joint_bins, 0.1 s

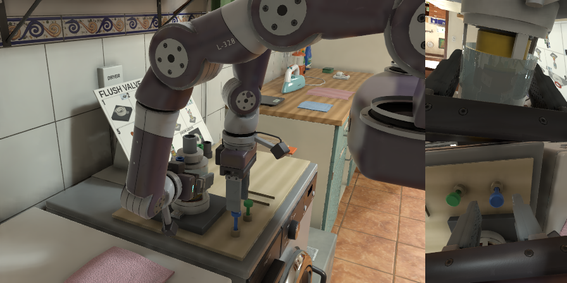R joints -36 43 38 87 -2 13 32, 354 23 951, 0 -1 -100, -11 99 -1, 44. L joints 1 86 15 66 -87 -74 13, 491 -16 956, 13 -96 -25, 99 13 0, 85. Torso joints 899. Base. Camera 86 666 1339, 43 -83 -35, -89 -46 2

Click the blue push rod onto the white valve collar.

128 129 128 127 128 128 127 118 128 128 128 128 128 128 128 203 128 128 128 128
